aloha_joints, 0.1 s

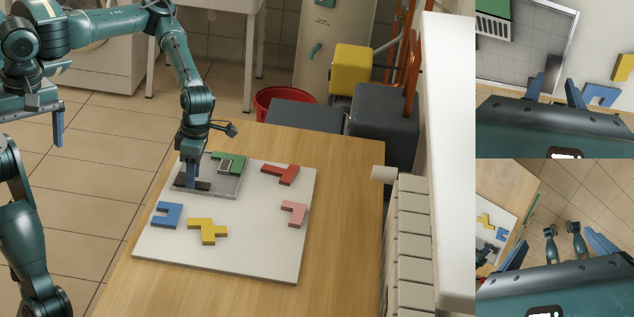R joints 115 12 -89 87 -66 97 -103, 416 12 338, 0 0 -100, 0 -100 0, 110. L joints 101 102 -122 116 79 -72 60, 284 474 51, 0 0 -100, 70 -72 0, 42. Torso joints 358. Base. Camera 1586 -461 1083, -66 54 -52, 60 80 8
[1.768, 1.779, -2.128, 2.020, 1.372, -1.261, 1.054, 0.39, 1.998, 0.204, -1.556, 1.512, -1.156, 1.691, -1.805, 1.00, 0.358, 0.000, 0.000, 0.000]

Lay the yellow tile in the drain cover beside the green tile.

[1.763, 1.591, -2.120, 1.941, 1.435, -1.237, 1.221, 0.71, 1.999, 0.204, -1.556, 1.512, -1.156, 1.691, -1.805, 1.00, 0.358, 0.000, 0.000, 0.000]
